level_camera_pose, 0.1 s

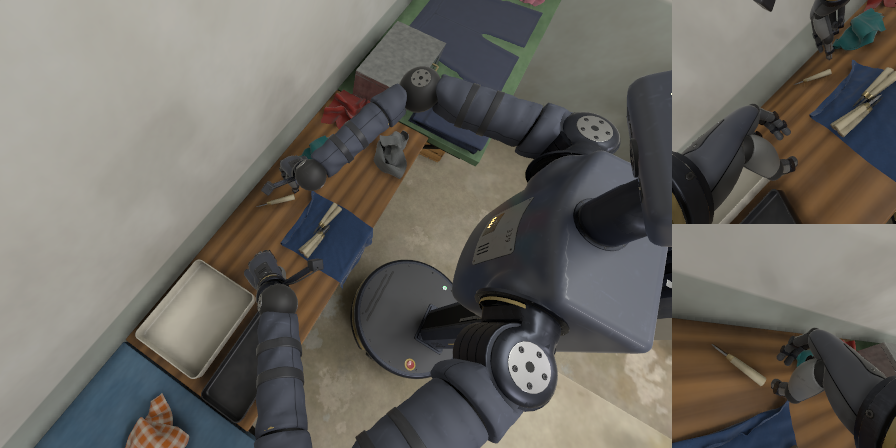R -83 801 455, -3 100 -1, -43 0 90, 30, tips 15 24 124, 24 69 126, 6 69 125, -10 40 66, -22 39 59. L -103 773 182, 11 99 9, 62 0 -78, 35, tips 15 -22 124, 24 -72 126, 6 -72 125, -10 -40 66, -21 -39 59. Base. Camera 876, 6 92 38, 100 -7 0
R479700364497600499457500590030t500500500i500500500m500500500r500500500l500500500 L474693296511599509562500422035t500500500i500500500m500500500r500500500l500500500 B500500500

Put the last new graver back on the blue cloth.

R475704360498600500467499594030t500501500l500500499 L474693296511599509562500422036l499500499
